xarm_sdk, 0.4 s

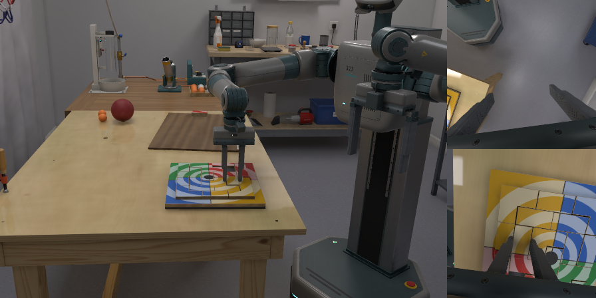R 642 -70 43, 0 0 -100, 85 -53 0, 38. L 603 427 258, 0 0 -100, 0 100 0, 128. Base. Camera 1484 1032 620, -56 -76 -33, -81 58 2
right.set_servo_cartesian([642.0, -70.0, 43.1, -179.9, 0.4, 57.8])
right.set_gripper_position(252)
left.set_servo_cartesian([602.7, 427.0, 258.2, -180.0, -0.1, -179.9])
left.set_gripper_position(850)
base.move(0.0, 0.0, 0.0)

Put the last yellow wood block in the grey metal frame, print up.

right.set_servo_cartesian([642.4, -70.0, 42.1, -179.9, -0.1, 57.8])
right.set_gripper_position(351)
left.set_servo_cartesian([602.8, 427.1, 258.1, -180.0, -0.1, -179.9])
